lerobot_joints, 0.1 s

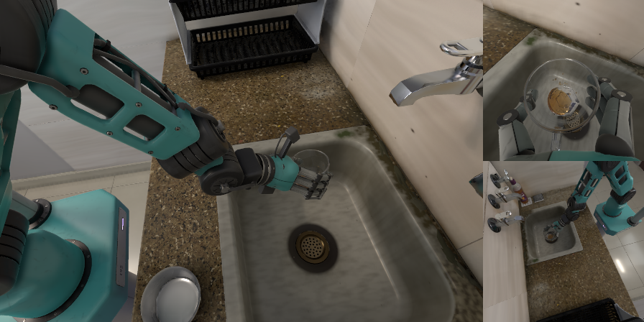R joints -3 35 124 -1 -37 73, 607 29 980, 85 5 -53, 20 -95 24, 69, tips 0 -44 122, 19 40 123, 0 40 123, -19 39 123. Camera 414 -219 1416, 11 60 -79, 96 -27 -8
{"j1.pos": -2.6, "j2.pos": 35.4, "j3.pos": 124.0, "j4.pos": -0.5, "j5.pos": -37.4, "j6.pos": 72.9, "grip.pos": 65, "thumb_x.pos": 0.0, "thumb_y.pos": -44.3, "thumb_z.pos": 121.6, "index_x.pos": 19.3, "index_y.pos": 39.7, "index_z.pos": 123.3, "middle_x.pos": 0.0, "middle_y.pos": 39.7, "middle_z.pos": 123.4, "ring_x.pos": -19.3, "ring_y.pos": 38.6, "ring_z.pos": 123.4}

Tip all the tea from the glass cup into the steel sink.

{"j1.pos": 1.4, "j2.pos": 40.8, "j3.pos": 121.3, "j4.pos": -0.4, "j5.pos": -41.7, "j6.pos": 67.8, "grip.pos": 52, "thumb_x.pos": 0.0, "thumb_y.pos": -24.2, "thumb_z.pos": 120.6, "index_x.pos": 19.3, "index_y.pos": 28.3, "index_z.pos": 123.0, "middle_x.pos": 0.0, "middle_y.pos": 28.3, "middle_z.pos": 123.1, "ring_x.pos": -19.3, "ring_y.pos": 28.3, "ring_z.pos": 123.1}
